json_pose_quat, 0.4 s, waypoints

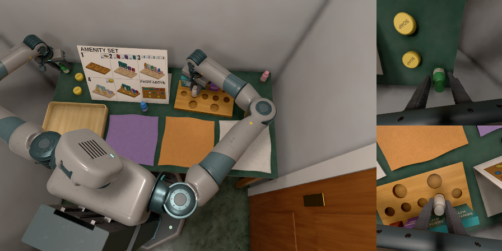R 618 -99 78, 0 0 -100, 22 97 0, 31. L 513 632 51, 18 10 -98, -50 87 0, 46. Base. Camera 57 -270 1161, 32 12 -94, 35 -94 0
{"right": {"position": [0.618, -0.099, 0.078], "rotation": [0.002, -0.113, -0.994, -0.002], "gripper": 0.031}, "left": {"position": [0.513, 0.632, 0.051], "rotation": [0.103, -0.258, 0.960, 0.026], "gripper": 0.046}, "base": [0.000, 0.000, 0.000]}

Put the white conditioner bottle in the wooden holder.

{"right": {"position": [0.618, -0.099, 0.075], "gripper": 0.028}}
